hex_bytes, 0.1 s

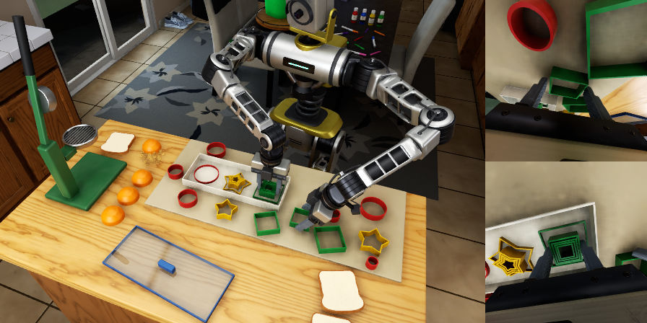R 81 868 779, 0 100 0, 94 0 -35, 51. L 178 870 659, -46 87 18, -36 1 -93, 70. Base. Camera 1843, 0 69 72, 100 1 0

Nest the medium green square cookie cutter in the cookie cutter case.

7FC8018047F88007FF6668008008008008008008D5800800800
